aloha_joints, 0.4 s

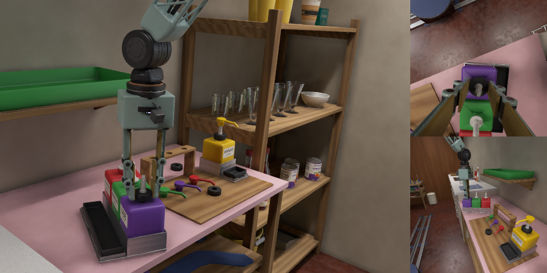R joints -14 46 97 0 37 44, 826 194 161, 0 0 -100, 50 87 0, 44. Torso joints 206. Base. Camera 158 827 580, 58 -76 -29, -78 -62 7
[-0.239, 0.809, 1.692, 0.001, 0.639, 0.764, 0.25, 0.206, 0.000, 0.000, 0.000]

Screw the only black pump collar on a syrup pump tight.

[-0.239, 0.809, 1.694, 0.000, 0.637, 1.442, 0.20, 0.206, 0.000, 0.000, 0.000]
